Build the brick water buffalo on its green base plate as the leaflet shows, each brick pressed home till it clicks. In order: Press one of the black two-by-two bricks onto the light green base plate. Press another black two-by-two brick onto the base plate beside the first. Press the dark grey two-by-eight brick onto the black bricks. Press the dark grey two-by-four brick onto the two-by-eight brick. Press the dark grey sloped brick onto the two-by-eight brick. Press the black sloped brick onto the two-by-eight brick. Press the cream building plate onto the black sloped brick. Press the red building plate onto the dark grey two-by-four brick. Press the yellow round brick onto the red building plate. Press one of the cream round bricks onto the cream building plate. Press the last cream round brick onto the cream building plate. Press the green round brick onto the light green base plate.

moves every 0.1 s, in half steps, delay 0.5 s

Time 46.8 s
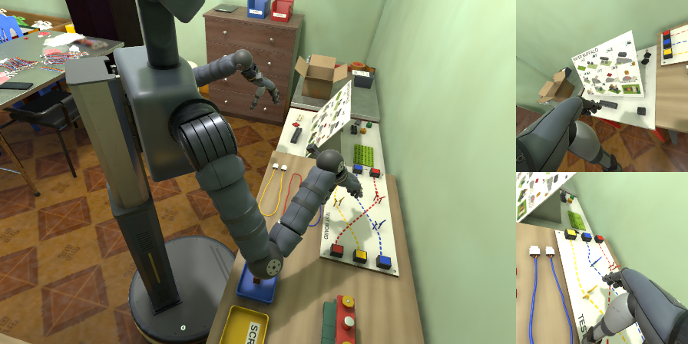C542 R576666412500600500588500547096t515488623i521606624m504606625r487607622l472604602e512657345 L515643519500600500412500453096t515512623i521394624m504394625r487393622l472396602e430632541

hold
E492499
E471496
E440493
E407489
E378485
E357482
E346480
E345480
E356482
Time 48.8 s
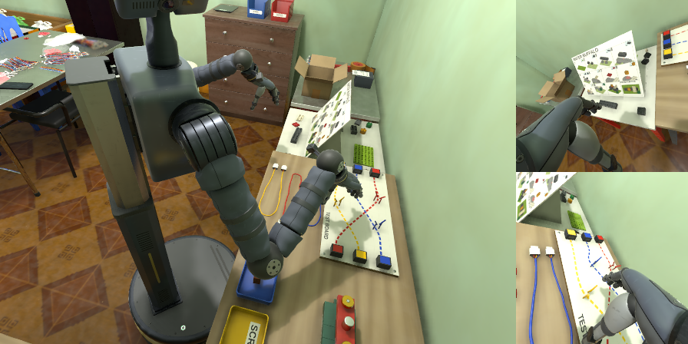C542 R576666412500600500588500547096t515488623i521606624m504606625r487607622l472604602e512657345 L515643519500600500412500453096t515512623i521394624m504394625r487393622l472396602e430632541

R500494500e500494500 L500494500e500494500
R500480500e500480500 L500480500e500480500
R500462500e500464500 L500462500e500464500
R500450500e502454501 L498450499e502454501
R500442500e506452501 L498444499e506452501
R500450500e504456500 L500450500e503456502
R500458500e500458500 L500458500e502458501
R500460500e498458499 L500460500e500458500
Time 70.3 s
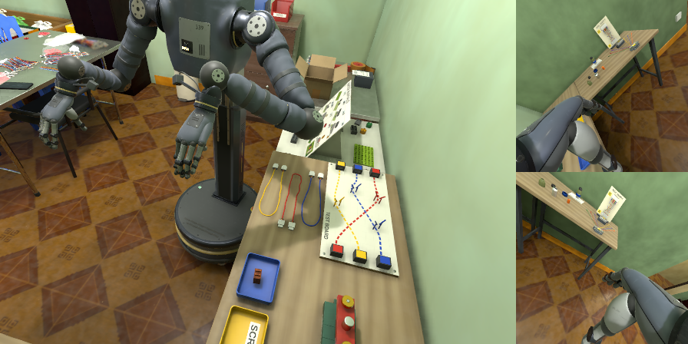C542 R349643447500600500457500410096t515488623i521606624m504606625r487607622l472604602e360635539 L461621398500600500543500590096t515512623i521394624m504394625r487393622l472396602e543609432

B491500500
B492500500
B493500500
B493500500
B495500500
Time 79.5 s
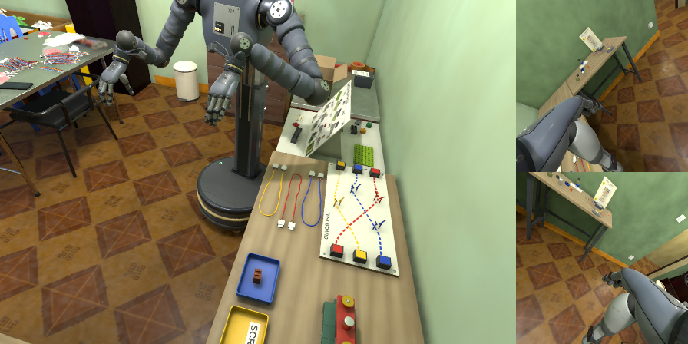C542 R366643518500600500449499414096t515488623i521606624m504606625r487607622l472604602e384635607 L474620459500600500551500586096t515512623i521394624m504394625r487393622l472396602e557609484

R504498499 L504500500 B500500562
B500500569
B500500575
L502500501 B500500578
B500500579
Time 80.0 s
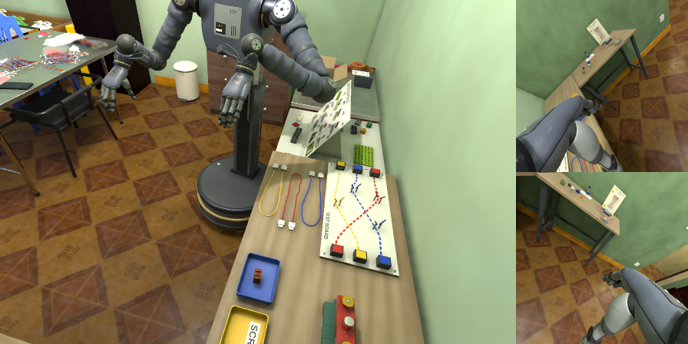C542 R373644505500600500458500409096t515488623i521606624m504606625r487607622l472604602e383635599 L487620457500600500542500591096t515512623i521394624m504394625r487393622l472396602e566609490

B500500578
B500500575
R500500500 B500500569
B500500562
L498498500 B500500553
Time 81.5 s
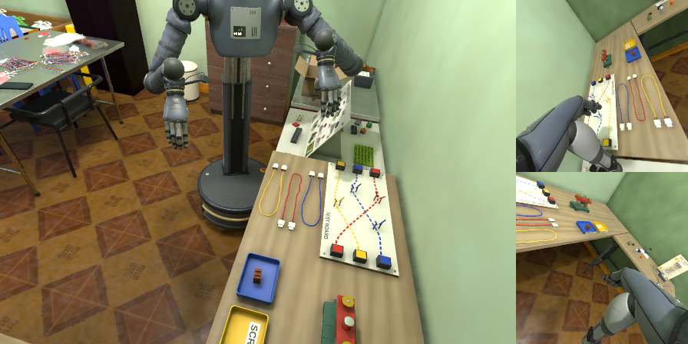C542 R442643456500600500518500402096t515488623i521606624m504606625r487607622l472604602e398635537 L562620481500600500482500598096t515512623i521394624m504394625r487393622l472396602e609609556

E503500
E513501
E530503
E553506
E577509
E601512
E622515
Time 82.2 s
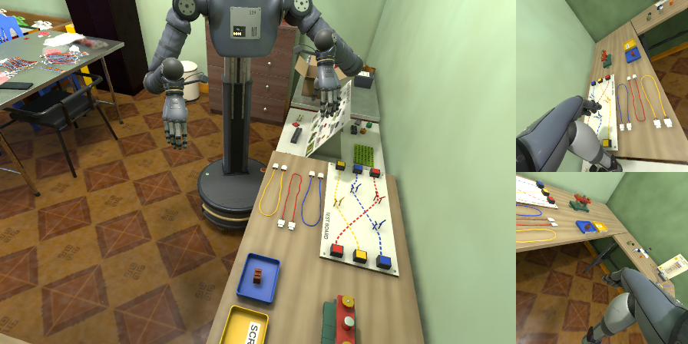C542 R442643456500600500517500402096t515488623i521606624m504606625r487607622l472604602e398635537 L562620481500600500483500598096t515512623i521394624m504394625r487393622l472396602e609609556

E641517
E657519
E670520
E679521
E685522
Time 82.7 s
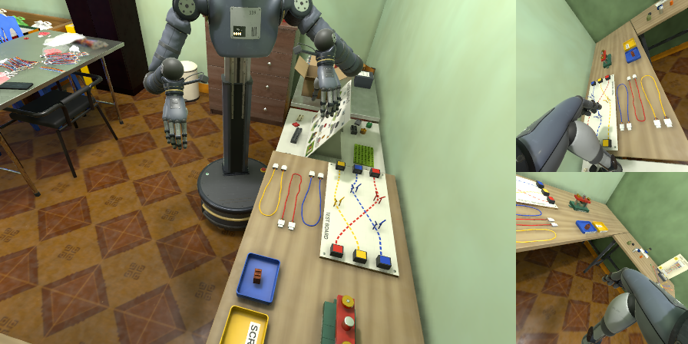C542 R442643456500600500517500402096t515488623i521606624m504606625r487607622l472604602e398635537 L562620481500600500483500598096t515512623i521394624m504394625r487393622l472396602e609609556

E686522
E683522
E677521
E667520
E653518
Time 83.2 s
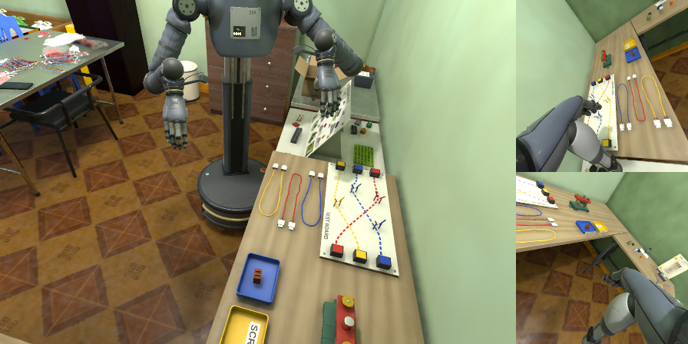C542 R442643456500600500517500402096t515488623i521606624m504606625r487607622l472604602e398635537 L562620481500600500483500598096t515512623i521394624m504394625r487393622l472396602e609609556

E636516
E617514
E595511
E571508
E545505
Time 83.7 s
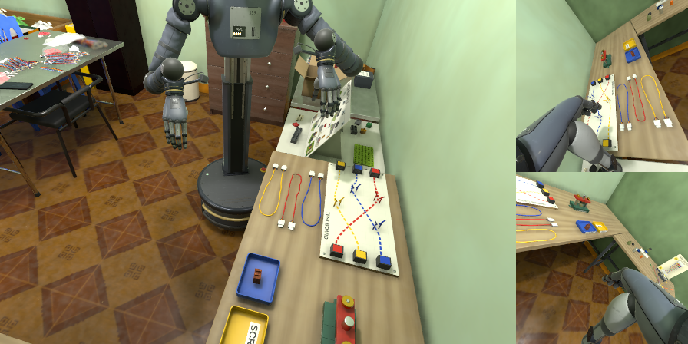C542 R442643456500600500517500402096t515488623i521606624m504606625r487607622l472604602e398635537 L562620481500600500483500598096t515512623i521394624m504394625r487393622l472396602e609609556

hold
hold
hold
hold
hold
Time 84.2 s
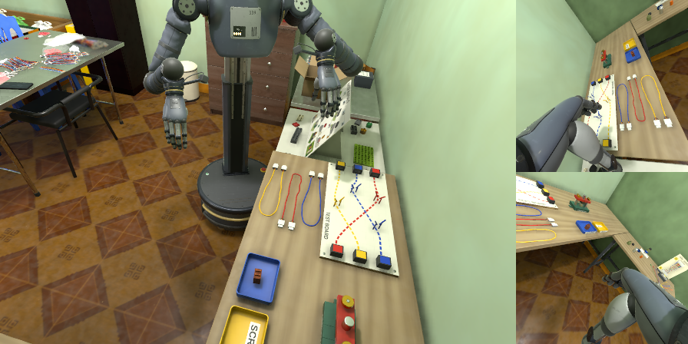C542 R442643456500600500517500402096t515488623i521606624m504606625r487607622l472604602e398635537 L562620481500600500483500598096t515512623i521394624m504394625r487393622l472396602e609609556

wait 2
Lm500502500
Li498500500m500519499r500511501l500502501
Li496500500m500544485r500542494l502524507
Li495500500m501555462r502563467l506554496
Lm502540456r503550448l507561468
Li498500500r502523457l505538455
Lm501504488l501510466
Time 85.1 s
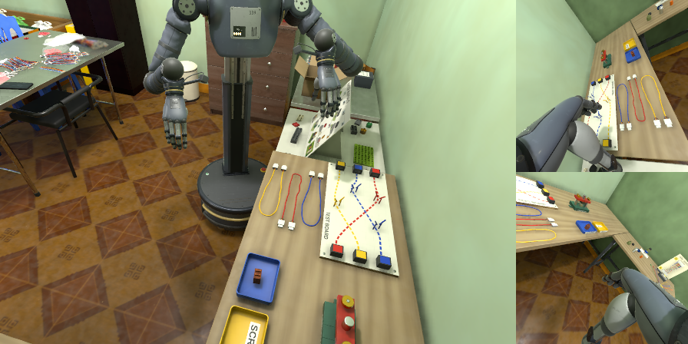C542 R442643456500600500517500402096t515488623i521606624m504606625r487607622l472604602e398635537 L562620481500600500483500598096t515512623i521394624m504394625r487393622l472396602e609609556

Lm501501494l500499484
Lm500500495r500500498
L500490500r500499496l501500497
L500474500
L498480504500502500500r500500498l500500499
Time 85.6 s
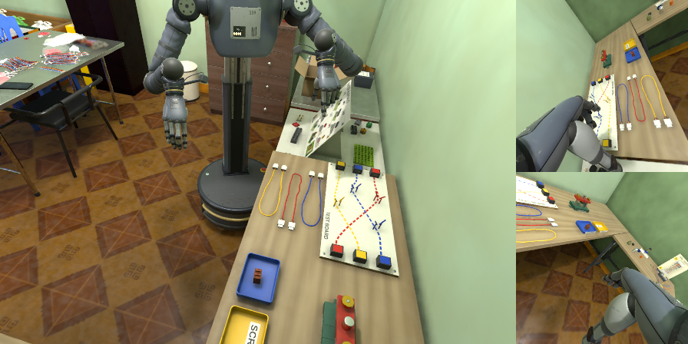C542 R442643456500600500517500402096t515488623i521606624m504606625r487607622l472604602e398635537 L562620481500600500483500598072t515512623i516396624m506456581r490460575l479462577e609609556

L495506509500506502500t500499500i500501500r500500499
L492542517500508504500t500491502i500509502
L489572525501512506500t500488501i500512501
L487592531501514506500t500485501i500515501
L485598534501514506500t500489500i500512500
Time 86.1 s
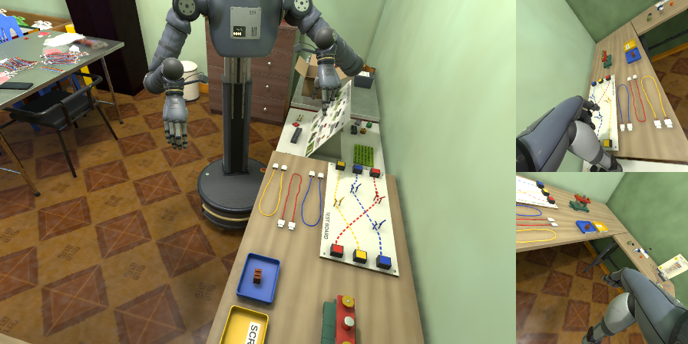C542 R442643456500600500517500402096t515488623i521606624m504606625r487607622l472604602e398635537 L562618481500600500482500598072t515512623i515394624m506456574r490460567l479461560e609609555

L484598538499516506500t500489500i500512500
L482598538497516506500t500488500i500512500
L482598540497516506500t500499500i500501500
L482598542496516504500t500495500i500505500m500500499r500500499l501500499
L482598544494516505500t500498500m501500500r500499500l501500500
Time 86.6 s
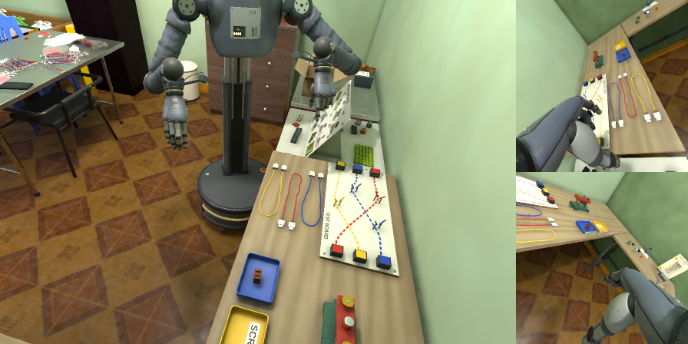C542 R442643456500600500517500402096t515488623i521606624m504606625r487607622l472604602e398635537 L560631486496600501491499600053t515500625i515408625m506456574r490460566l478461560e610612565

L481596546494516505500i500504500
L481594546494514505500t500496500m500500501
L481594546494514505500t500495499i500505499m499500500r500500499
L482586542496514504500t501489498i501511498m500500497r500500497l500500498
L486576536496512504500t500498500i500502500m500500499r500500499l500500499
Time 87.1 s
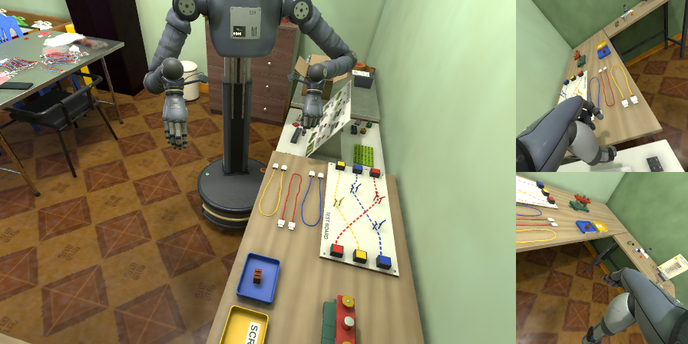C542 R442643456500600500517500402096t515488623i521606624m504606625r487607622l472604602e398635537 L554660497491600500507501600034t515488625i515421626m506456574r490460566l479461559e611614587

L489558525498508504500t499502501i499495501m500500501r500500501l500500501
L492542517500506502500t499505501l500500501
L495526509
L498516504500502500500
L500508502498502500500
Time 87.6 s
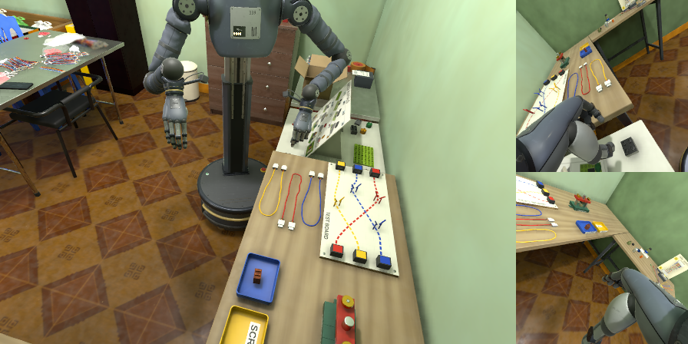C542 R442643456500600500517500402096t515488623i521606624m504606625r487607622l472604602e398635537 L550682508487599497520505598023t516480624i516429625m506456573r490460565l479461559e608616596

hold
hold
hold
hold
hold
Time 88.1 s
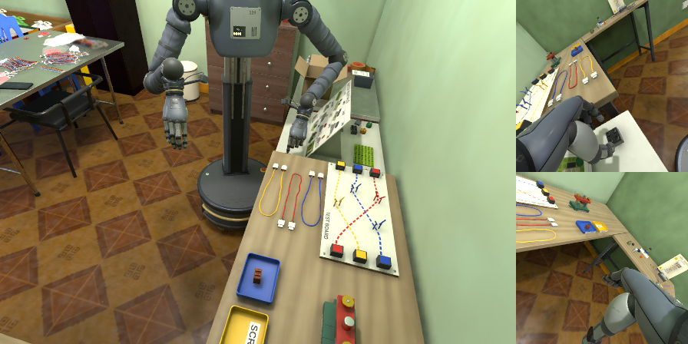C542 R442643456500600500517500402096t515488623i521606624m504606625r487607622l472604602e398635537 L548693513485599497525507597028t515483625i515424626m506456574r490460566l479461559e605619599

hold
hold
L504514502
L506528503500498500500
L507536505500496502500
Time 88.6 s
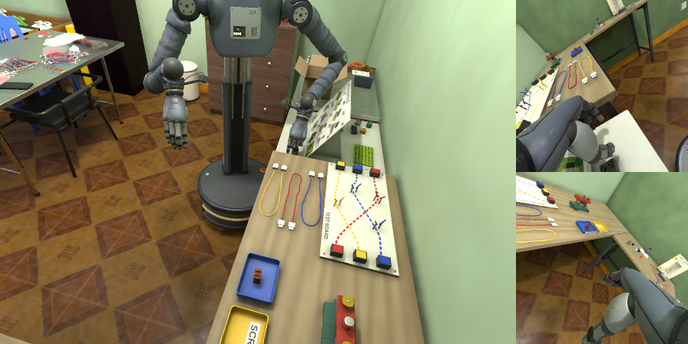C542 R442643456500600500517500402096t515488623i521606624m504606625r487607622l472604602e398635537 L548693513485599496525507597028t515483625i515424626m506456574r490460566l479461559e605619599

L509538505500496502500
L506532503500496500500
L502524502
L500516500
L500510500
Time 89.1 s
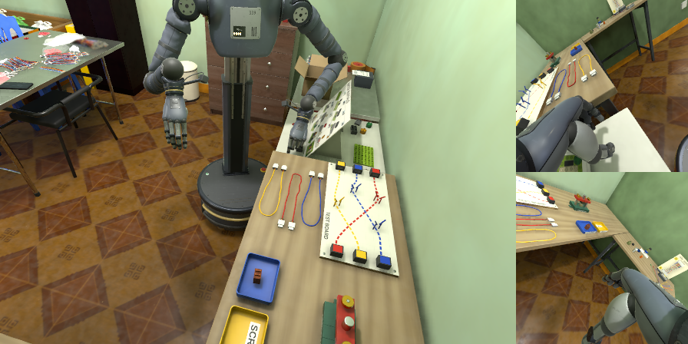C542 R442643456500600500517500402096t515488623i521606624m504606625r487607622l472604602e398635537 L548696513485599496525507597028t515483625i515424626m506456574r490460566l479461559e605619599

L500504500
hold
hold
L500482500
L500464502
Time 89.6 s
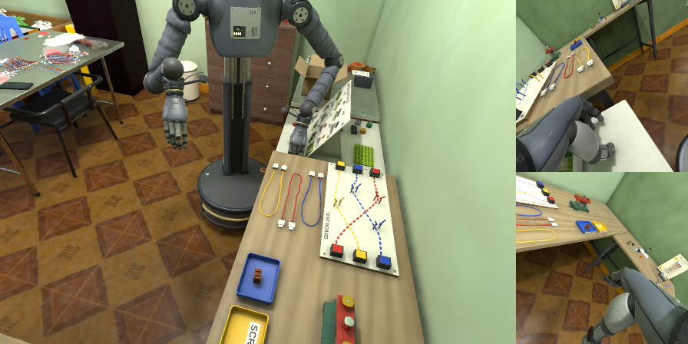C542 R442643456500600500517500402096t515488623i521606624m504606625r487607622l472604602e398635537 L550704513485599496522507597028t515483625i515424626m506456574r490460566l479461559e601623600

L509460507502500496500e522476502
L518468516505498489500t500499500i500501500
L532478535506498479500
L541486550505496473500
L542486552505496471500
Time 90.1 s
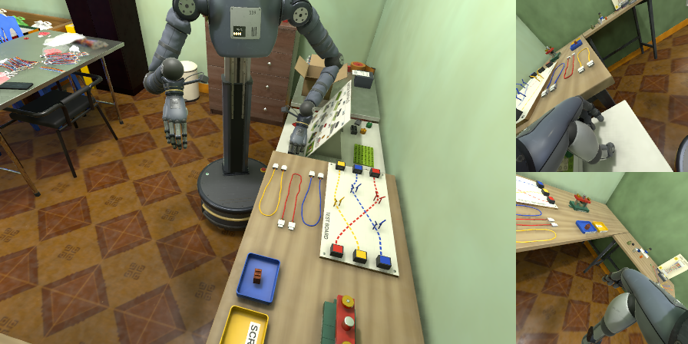C542 R442643456500600500517500402096t515488623i521606624m504606625r487607622l472604602e398635537 L550700514485599496522507597028t515483625i515424626m506456574r490460566l479461559e603621600

L537486544506498475500
L530488533506498481500
L521492524505500485500
L512496515503500492500
L507500509504500496500
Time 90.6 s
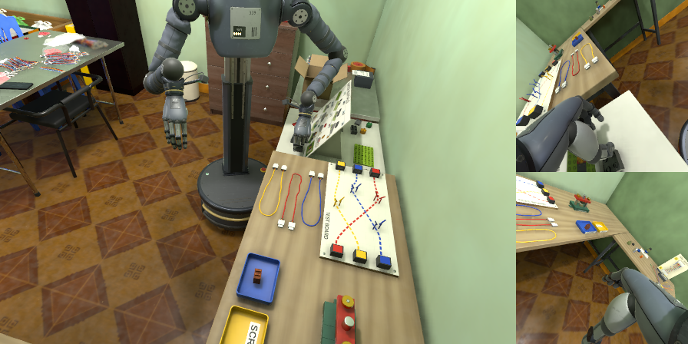C542 R442643456500600500517500402096t515488623i521606624m504606625r487607622l472604602e398635537 L558695522501600500520500598027t515482625i515424626m506456574r490460566l479461559e606616605

L502502504502500498500
hold
hold
hold
L500514500
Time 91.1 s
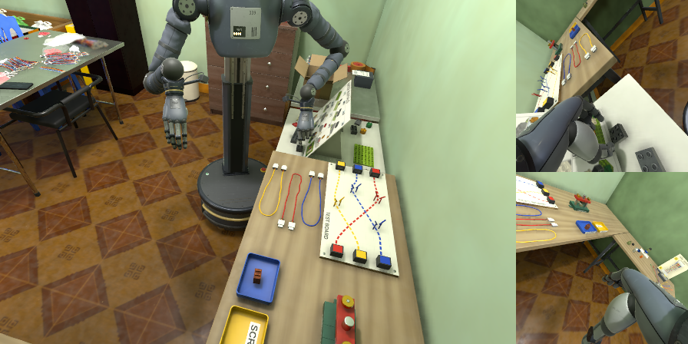C542 R442643456500600500517500402096t515488623i521606624m504606625r487607622l472604602e398635537 L564692529514599504519493598027t515482625i515424626m506456574r490460566l479461559e608611610

L500528500
L500538500500502500500
L500538500
L500532500
L502524500
L500516500
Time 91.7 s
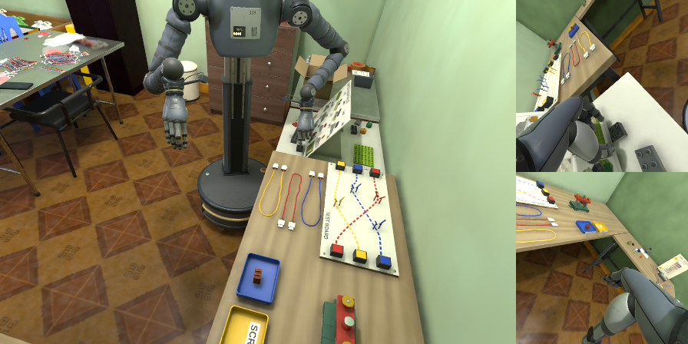C542 R442643456500600500517500402096t515488623i521606624m504606625r487607622l472604602e398635537 L564695530515599504519493598027t515482625i515424626m506456574r490460566l479461559e606613610

L500510502
hold
L500502500
hold
hold
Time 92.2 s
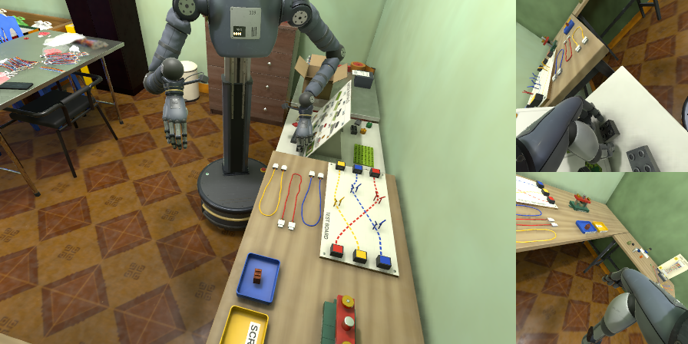C542 R442643456500600500517500402096t515488623i521606624m504606625r487607622l472604602e398635537 L564703529515599504520493598027t515482625i515424626m506456574r490460566l479461559e603616610

Lt500496500i500505500
L502500498t500488500i500512500
Lt500495499i500505499r500500499
Lt500498500i500503500r500501500
Lt500496499i500506499
Lt501490498i501512498m500500497r500500498l500500498
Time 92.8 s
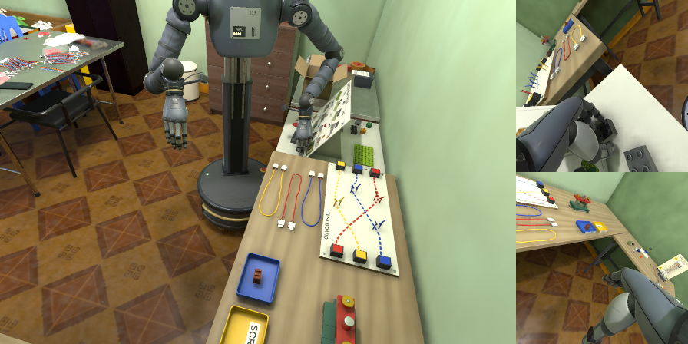C542 R442643456500600500517500402096t515488623i521606624m504606625r487607622l472604602e398635537 L564704530515599504520493598027t515482625i515424626m506456574r490460566l479461559e603617610

Lt501484496i502517495r500500497l501500497
Lt501483496m500500497r500500497
Lm500500497r500500497l501499497
Lm500500497r500500497
L500496500m500500497r500500497l500500498
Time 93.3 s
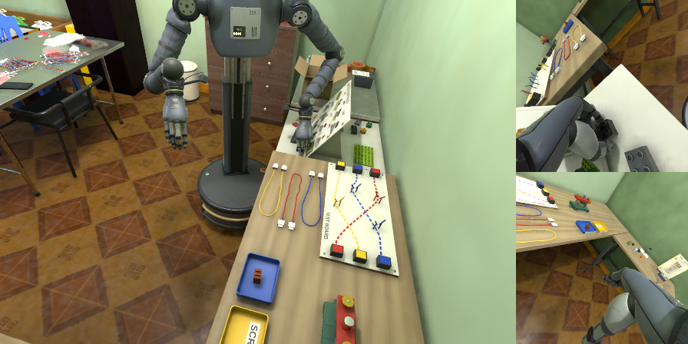C542 R442643456500600500517500402096t515488623i521606624m504606625r487607622l472604602e398635537 L565704529515599504520493598017t515476624i515432626m506456574r490460566l479461559e603617610

L500480500t502483496m500500497r500500497l500500498
L502458500500502502500
L514434503500508504500m500500497r500499498l500499498
L524414504501516508500
L534402502501522510500m500500497r500499498l500499498
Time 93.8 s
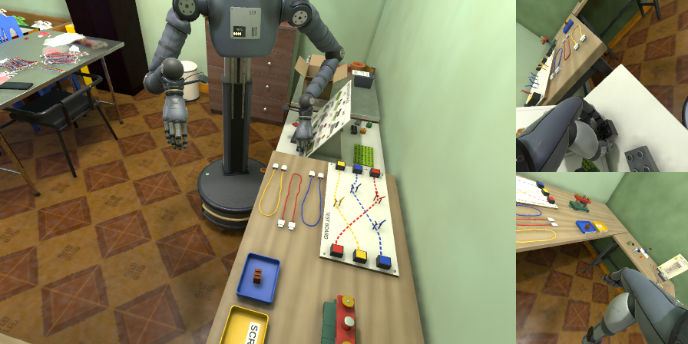C542 R442643456500600500517500402096t515488623i521606624m504606625r487607622l472604602e398635537 L565704529515599504520493598015t515475624i515434625m506456569r490460561l479460555e603617610

L540398502501524508500
L540404502501524508500
L536412500501524508500t501484496i503516496m500499499r499498499l500499499
L538414500503526506500e519316410
L547408503503530506500
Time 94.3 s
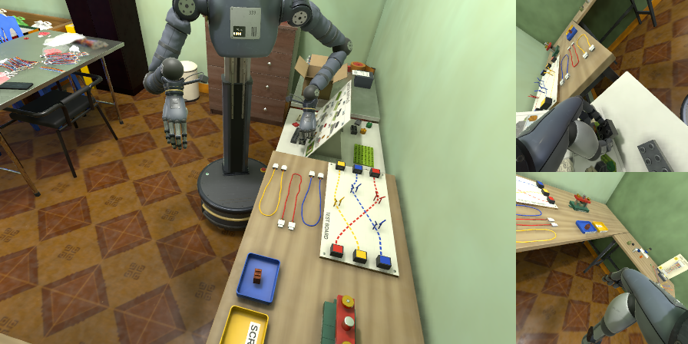C542 R442643456500600500517500402096t515488623i521606624m504606625r487607622l472604602e398635537 L567691530512599503526494596015t515475624i515433625m506456565r490460558l479460552e612605608

L561402504500532504500
L565402507502534504500
L567406505500536502500
L569410503500538502500
L575416502498538500500
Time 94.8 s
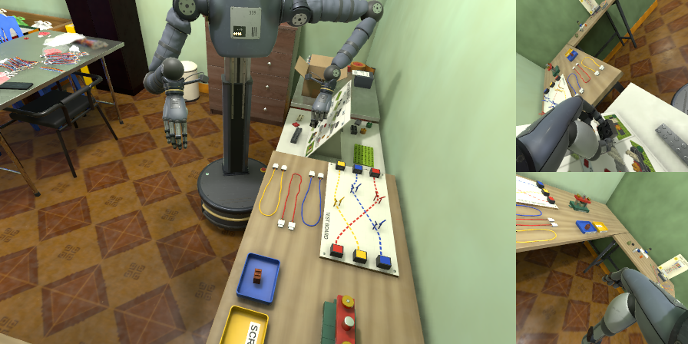C542 R442643456500600500517500402096t515488623i521606624m504606625r487607622l472604602e398635537 L577666530506600502547496588015t515475624i516433626m506455563r490458556l478458551e627560589

L583422504496538498500
L589434505494536499500
L597446508494534497500
L605468507491526495500
L607494507489516495500
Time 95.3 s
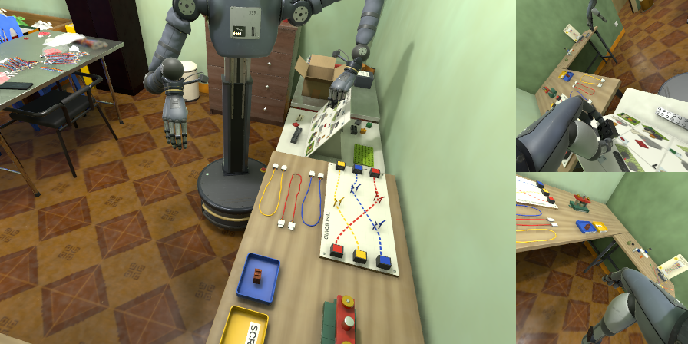C542 R442643456500600500517500402096t515488623i521606624m504606625r487607622l472604602e398635537 L594640531504600500572497569015t515475624i516433626m506455562r490458556l478458550e616524586

L603526507489502495500
L593554509491488495500
L575576508493476495500
L559590508495466494500
L545592507499462494500
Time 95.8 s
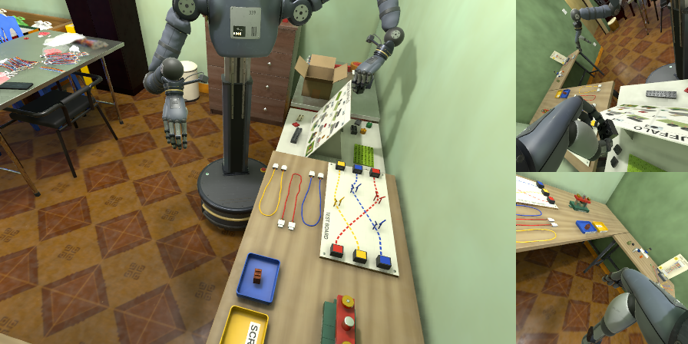C542 R442643456500600500517500402096t515488623i521606624m504606625r487607622l472604602e398635537 L618624532506600493590498544015t515475624i516433626m506455562r490458556l478458550e613518590

L533592505502460496500
L524590504502460496500
L519590504502460498500t503484496r500499500
L515592505502460500500
L512596503502460502500
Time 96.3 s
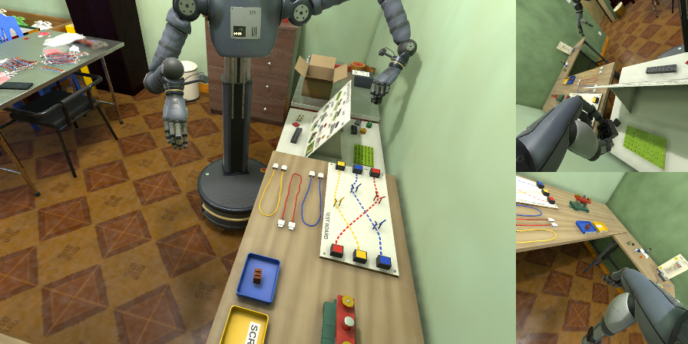C542 R442643456500600500517500402096t515488623i521606624m504606625r487607622l472604602e398635537 L641638534511599487583498556015t515475624i516433626m506455562r490458556l478458550e621535592

L510600503502462502500
L508606503502464502500
L504604502502470502500
L502596500502478502500
L502576500502488500500
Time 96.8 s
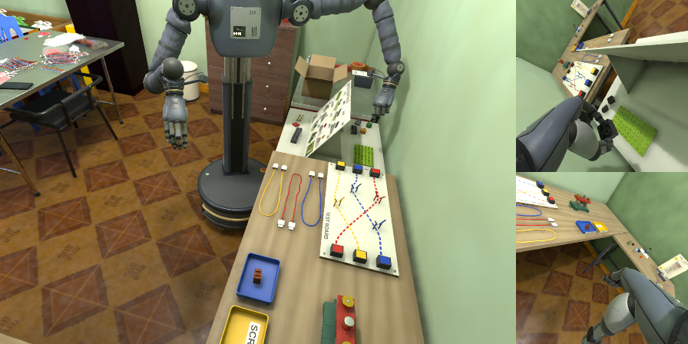C542 R442643456500600500517500402096t515488623i521606624m504606625r487607622l472604602e398635537 L648663536516599494558496582015t516475624i516433626m506455562r490457556l478458550e626552593

L500554500
L500534500
L500520498
L500512500
hold
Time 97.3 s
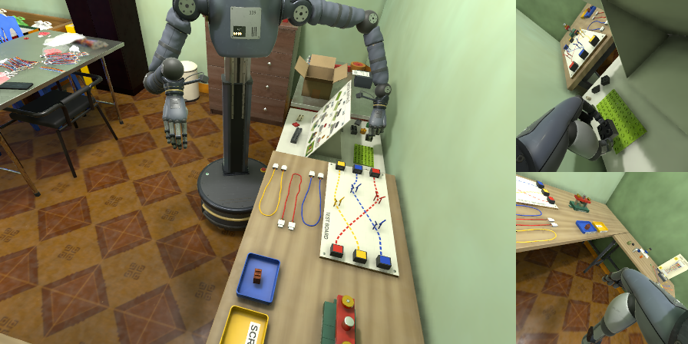C542 R442643456500600500517500402096t515488623i521606624m504606625r487607622l472604602e398635537 L650690537514599501532495595016t516475624i516433626m506455562r490457556l478458550e625577595

hold
hold
hold
hold
L496498498498500502500
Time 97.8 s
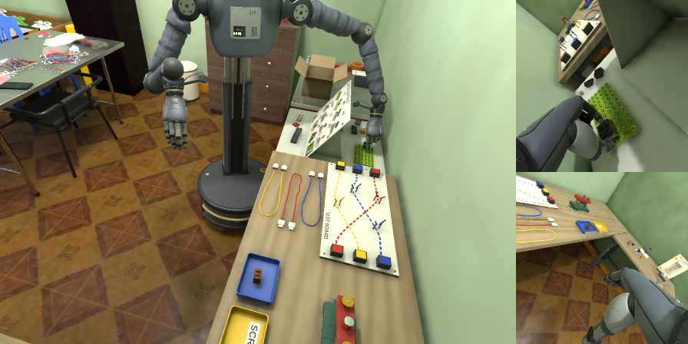C542 R442643456500600500517500402096t515488623i521606624m504606625r487607622l472604602e398635537 L650699537514599502530494595016t516475624i516433626m506455562r490457556l478458550e623587594

L494500497
L492504497498500502500
L494508499498502502500t500484495
L498506500
L500504498
hold
L500504498
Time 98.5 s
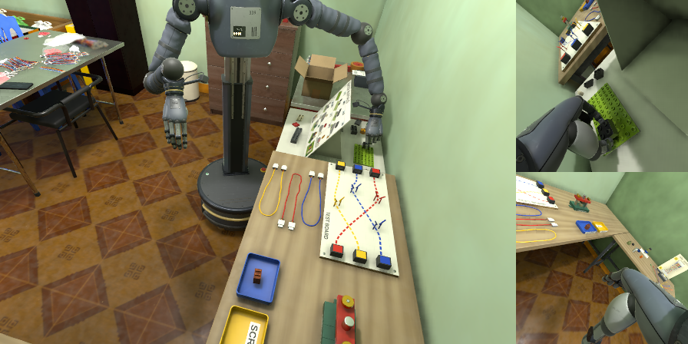C542 R442643456500600500517500402096t515488623i521606624m504606625r487607622l472604602e398635537 L650699536514599501530495595016t516475624i516433626m506455562r490457556l478458550e623587594

L502504498
L502504498
L502502498
hold
L500502502t502484496
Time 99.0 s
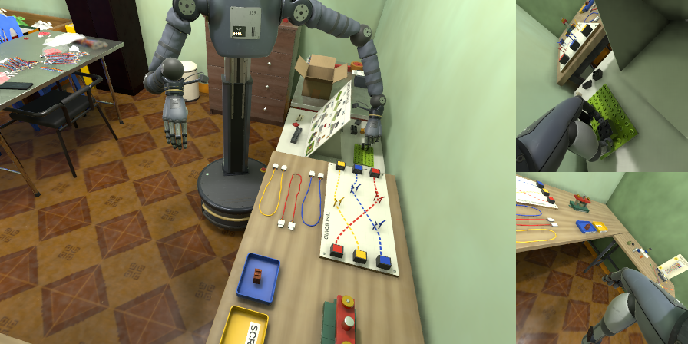C542 R442643456500600500517500402096t515488623i521606624m504606625r487607622l472604602e398635537 L649701536513599500531496595015t515474624i516433626m506455562r490457556l478458550e623589594

hold
L498502502
hold
hold
L500502500
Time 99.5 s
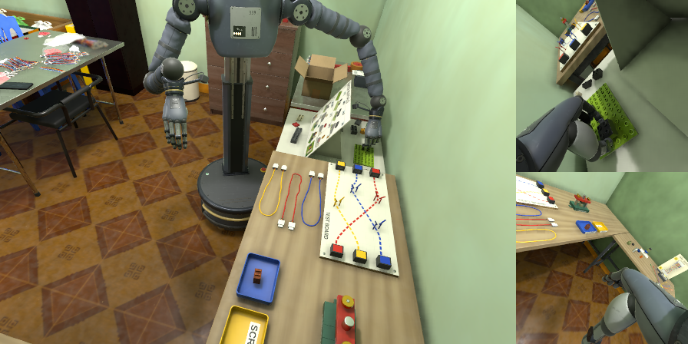C542 R442643456500600500517500402096t515488623i521606624m504606625r487607622l472604602e398635537 L649702535513599500531496595015t515474624i516433626m506455562r490457556l478458550e623590593

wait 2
Lt503476493i504525491m500500501l501500501
L500504500t504468488i505532486
L500506500t504467488i505533485
L498510502
L500514502t504467487m500500499
L502516502
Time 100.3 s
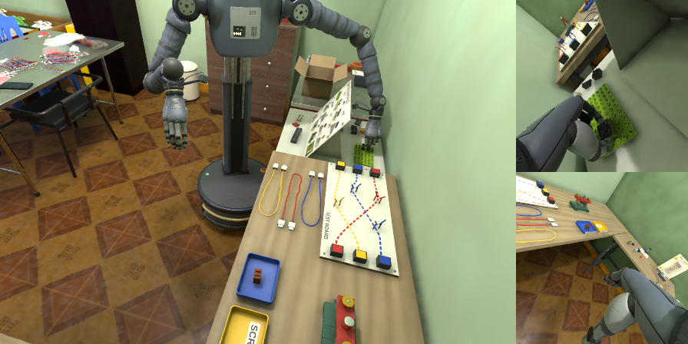C542 R442643456500600500517500402096t515488623i521606624m504606625r487607622l472604602e398635537 L649702536513599500531496595015t515474624i516433626m506455562r490457556l478458550e623590593

L500520502
L500522502
hold
hold
hold
